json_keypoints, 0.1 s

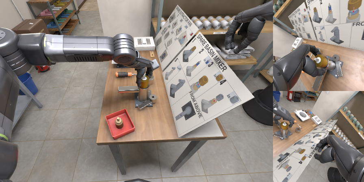R 521 -192 334, 0 0 -100, 87 49 0, 10, tips 15 34 124, 24 60 125, 6 59 125, -10 41 66, -22 39 59. L 520 89 141, 0 0 -100, -93 37 0, 57, tips 15 -11 124, 24 -83 125, 7 -83 125, -10 -40 66, -21 -39 59. Base. Head 13 46. Camera 85 18 546, 65 16 -74, 23 -97 -1
{"right": {"points": [521.5, -192.2, 453.5, 508.0, -199.8, 333.5, 534.5, -185.0, 333.5], "thumb": [14.8, 34.2, 124.5], "index": [23.9, 59.9, 125.5], "middle": [6.4, 59.4, 125.1], "ring": [-10.2, 40.6, 66.3], "little": [-21.7, 39.4, 59.3]}, "left": {"points": [520.3, 88.7, 261.3, 484.1, 103.3, 141.4, 555.7, 74.7, 141.1], "thumb": [15.3, -10.7, 124.5], "index": [24.0, -83.0, 125.2], "middle": [6.7, -82.5, 125.4], "ring": [-9.9, -40.2, 65.6], "little": [-21.2, -38.7, 59.4]}, "base": [0.0, 0.0, 0.000], "head": [0.230, 0.800]}

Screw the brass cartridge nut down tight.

{"right": {"points": [521.5, -192.4, 453.1, 508.1, -199.9, 333.2, 534.5, -185.2, 333.1], "thumb": [14.9, 34.6, 124.6], "index": [23.4, 59.0, 124.8], "middle": [6.2, 59.6, 125.5], "ring": [-10.2, 40.6, 66.5], "little": [-21.2, 39.5, 58.9]}, "left": {"points": [521.2, 88.7, 261.7, 482.1, 87.0, 141.9, 559.1, 90.7, 141.5], "thumb": [15.4, -10.5, 124.5], "index": [24.0, -83.5, 125.2], "middle": [6.7, -82.6, 125.4], "ring": [-10.0, -40.4, 65.2], "little": [-20.7, -38.8, 59.9]}, "base": [0.0, 0.1, 0.000]}
